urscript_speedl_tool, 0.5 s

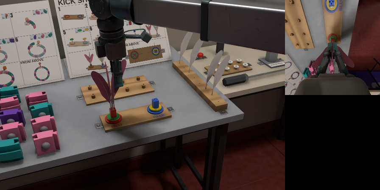R -83 449 791, 4 100 1, 33 0 -94, 0. Base. Camera 585, -1 53 85, 100 3 0

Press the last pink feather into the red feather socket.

speedl(in_tool([-0.003, 0.002, 0.018, 0.00, 0.00, 0.02]), a=5)
rq_move(255)
set_base([0.000, 0.000, 0.000])
